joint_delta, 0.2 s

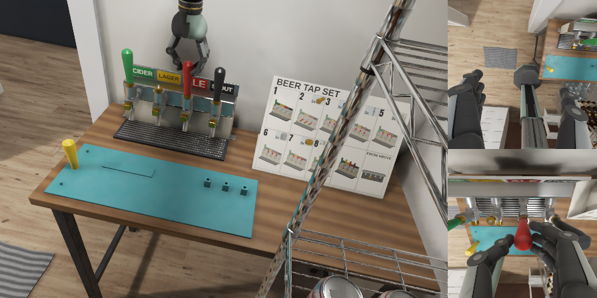R joints 107 33 -132 65 -66 27 -152, 647 -362 282, -1 0 -100, 8 -100 0, 28, tips 0 -22 145, 23 20 146, 0 24 147, -23 20 146. L joints 143 19 -128 93 -72 48 -115, 536 144 543, 0 0 -100, 0 -100 0, 126, tips 0 76 145, 23 -74 147, 0 -74 147, -23 -74 147. Torso joints 899. Base. Camera -111 -552 671, 75 5 -66, 17 -98 12

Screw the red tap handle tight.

R483505537484473483641483t500515494i500493498m500490497r500493498 B500500500
